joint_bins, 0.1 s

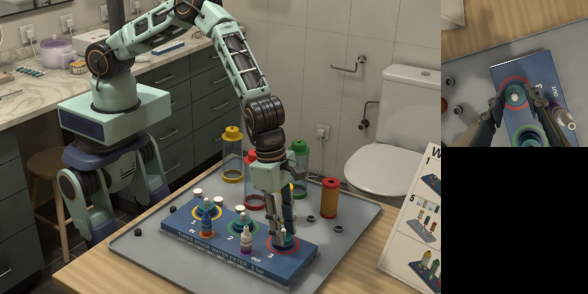R joints -8 56 -31 75 38 48 -33, 684 -107 71, 21 0 -98, 0 -100 0, 40. Torso joints 435. Base. Camera 1167 -946 794, -55 70 -47, 79 61 -2

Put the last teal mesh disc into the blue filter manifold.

128 128 128 128 128 128 128 98 128 128 128 128
